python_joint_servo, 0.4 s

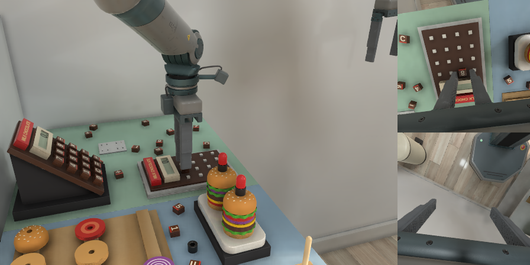R joints 97 -23 144 144 -48 -57 -130, 317 -307 201, 0 0 -100, 0 100 0, 128. L joints 40 71 -90 116 -132 58 -49, 351 417 50, 1 1 -100, -95 30 0, 29. Torso joints 946. Base. Camera -257 807 460, 74 -52 -43, -58 -81 0
right.servo_j([1.685, -0.409, 2.513, 2.512, -0.830, -0.998, -2.278])
right.gripper.move(0.128)
left.servo_j([0.700, 1.232, -1.576, 2.033, -2.296, 1.007, -0.852])
left.gripper.move(0.029)
torso.move(0.946)
base.move(0.000, 0.000, 0.000)

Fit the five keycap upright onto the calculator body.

left.servo_j([0.606, 1.421, -1.562, 2.042, -2.274, 0.848, -0.675])
